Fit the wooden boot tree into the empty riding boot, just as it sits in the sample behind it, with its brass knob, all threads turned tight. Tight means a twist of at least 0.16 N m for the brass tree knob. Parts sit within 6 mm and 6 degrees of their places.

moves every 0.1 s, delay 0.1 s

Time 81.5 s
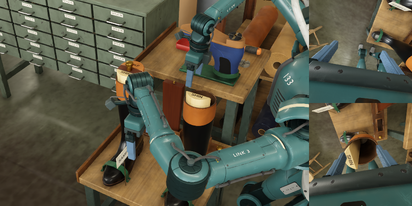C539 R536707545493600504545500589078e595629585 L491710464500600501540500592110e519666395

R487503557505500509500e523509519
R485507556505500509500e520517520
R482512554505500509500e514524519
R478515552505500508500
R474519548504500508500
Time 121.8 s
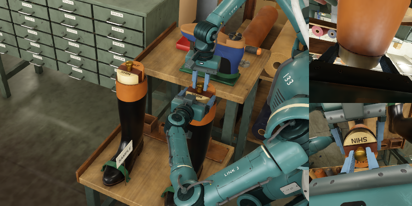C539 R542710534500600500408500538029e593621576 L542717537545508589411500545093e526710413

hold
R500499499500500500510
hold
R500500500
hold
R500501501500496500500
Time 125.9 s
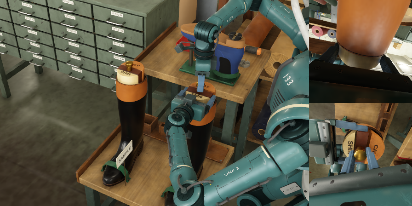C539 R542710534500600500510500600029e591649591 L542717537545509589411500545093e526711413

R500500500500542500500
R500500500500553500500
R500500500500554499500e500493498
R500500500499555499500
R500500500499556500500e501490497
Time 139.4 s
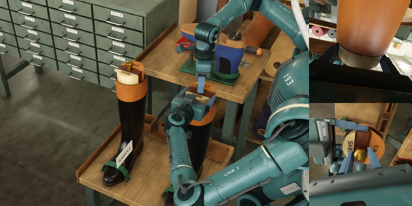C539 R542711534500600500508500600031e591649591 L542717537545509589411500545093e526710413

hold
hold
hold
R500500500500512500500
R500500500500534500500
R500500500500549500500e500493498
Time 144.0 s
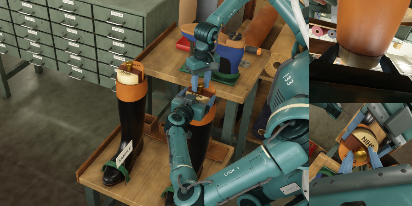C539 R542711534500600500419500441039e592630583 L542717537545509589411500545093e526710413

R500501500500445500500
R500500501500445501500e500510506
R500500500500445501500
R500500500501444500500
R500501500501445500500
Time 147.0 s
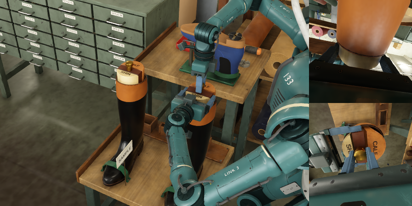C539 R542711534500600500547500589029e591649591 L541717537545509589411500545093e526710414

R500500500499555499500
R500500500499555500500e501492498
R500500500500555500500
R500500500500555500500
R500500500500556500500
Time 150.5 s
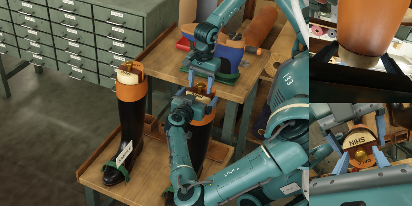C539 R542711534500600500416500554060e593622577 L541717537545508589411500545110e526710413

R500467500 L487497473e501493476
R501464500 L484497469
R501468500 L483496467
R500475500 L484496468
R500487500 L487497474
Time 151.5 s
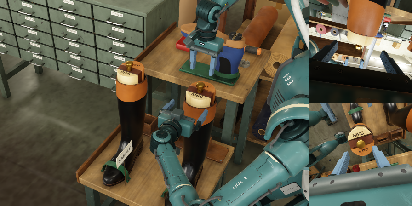C539 R542692534500600500416500554060e600617577 L530715515545508589411500545110e530706395

hold
hold
hold
hold
hold
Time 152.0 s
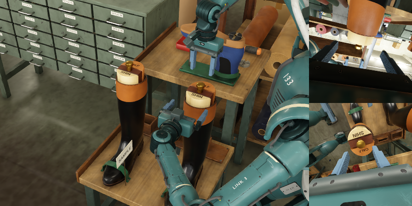C539 R542693534500600500416500554060e600617577 L530715515545508589411500545110e530706395

hold
hold
hold
hold
hold
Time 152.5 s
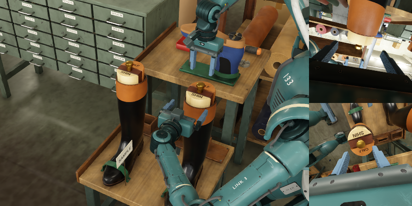C539 R542693534500600500416500554060e600617577 L530715515545508589411500545110e530706395

done
